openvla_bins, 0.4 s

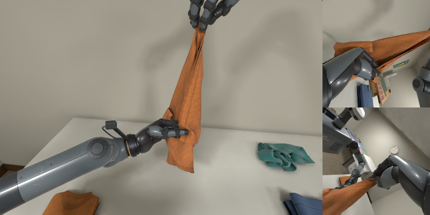R 94 -182 345, -47 75 46, -73 -4 -69, 0, tips 14 48 119, 24 51 123, 6 58 125, -13 51 121. L 62 64 442, 93 -3 -38, -34 40 -85, 0, tips 16 -40 124, 24 -53 125, 6 -51 126, -13 -48 121. Base. Head -4 33. Camera 1473, 0 -84 -54

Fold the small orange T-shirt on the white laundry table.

130 130 130 119 151 153 0 128 128 128 128 127 128 128 128 128 128 128 128 100 125 128 129 127 128 0 128 128 128 128 128 128 128 128 128 128 128 128 128 128 128 128 128
